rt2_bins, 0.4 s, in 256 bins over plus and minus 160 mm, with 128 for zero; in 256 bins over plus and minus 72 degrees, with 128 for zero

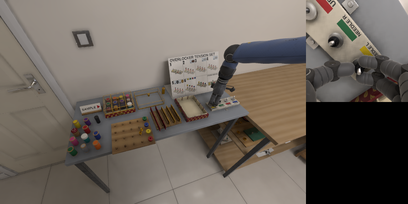R 810 -369 35, 0 1 -100, -92 39 1, 3, tips 0 -15 159, 15 11 160, -15 9 159. Base. Head 4 43. Camera 140 -1 655, 72 6 -69, 7 -100 0

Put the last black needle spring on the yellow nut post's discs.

0 128 128 127 128 128 128 254 128 126 128 128 131 128 128 131 128 128 128 128 128 128
